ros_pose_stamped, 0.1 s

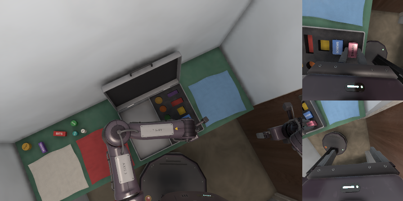R 388 -329 1134, 0 0 -100, 26 -97 0, 110. L 414 -32 886, 12 -23 -97, -89 -46 0, 27. Base. Camera 335 175 2110, 18 0 -98, 2 -100 0
right_pose: {position: {x: 0.3882, y: -0.3293, z: 1.1336}, orientation: {x: -0.991, y: -0.130, z: 0.001, w: 0.001}}
right_gripper: {position: 0.1100}
left_pose: {position: {x: 0.4138, y: -0.0322, z: 0.8857}, orientation: {x: 0.847, y: -0.516, z: 0.111, w: 0.066}}
left_gripper: {position: 0.0269}
base: {forward: 0.0000, left: 0.0000, turn_left: 0.000}

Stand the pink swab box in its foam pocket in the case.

right_pose: {position: {x: 0.3883, y: -0.3292, z: 1.1336}, orientation: {x: -0.991, y: -0.130, z: 0.001, w: 0.001}}
left_pose: {position: {x: 0.4137, y: -0.0302, z: 0.8850}, orientation: {x: 0.847, y: -0.516, z: 0.111, w: 0.066}}
left_gripper: {position: 0.0245}
base: {forward: -0.0001, left: -0.0001, turn_left: 0.000}
